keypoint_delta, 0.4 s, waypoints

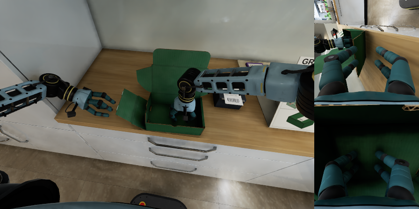R 112 547 347, 1 100 0, -99 1 12, 38, tips 19 -27 131, 19 27 130, -19 26 130, -19 -27 131. L -201 480 344, 86 50 -11, -49 87 8, 40, tips 18 28 131, 19 -28 131, -19 -28 131, -19 28 131. Base. Head 10 53. Camera 564, 0 80 61, 100 0 0

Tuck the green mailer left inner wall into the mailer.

R501510500504500499495500500t499500500i500501501m500501500r500501500 L524534497517469499481533506t500489498i500515496m500515496r500485496 B500500500
